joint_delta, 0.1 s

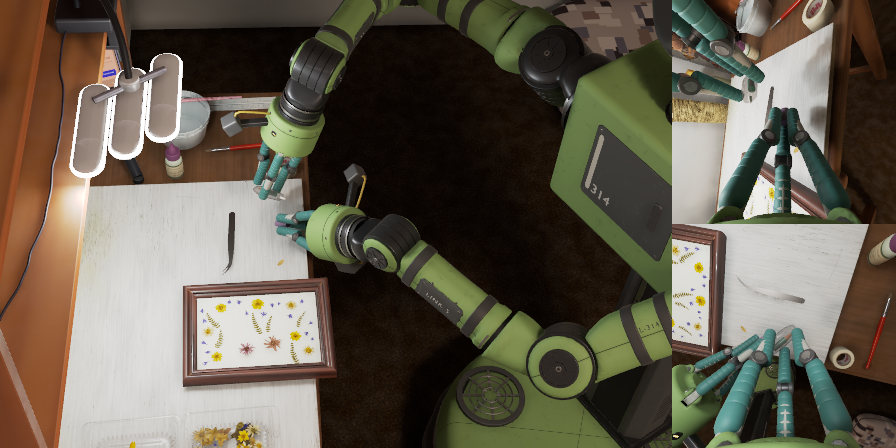R joints 52 86 -48 119 -104 79 20, 447 -400 100, 36 -5 -93, 21 -97 13, 23. L joints 50 -18 -68 69 41 -44 150, 445 -350 54, 24 -82 -52, -91 0 -42, 9. Torso joints 616. Camera 984 539 1346, -36 -51 -78, -83 56 2

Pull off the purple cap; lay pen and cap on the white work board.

R492497485507456531419478 L516492461457515539515491
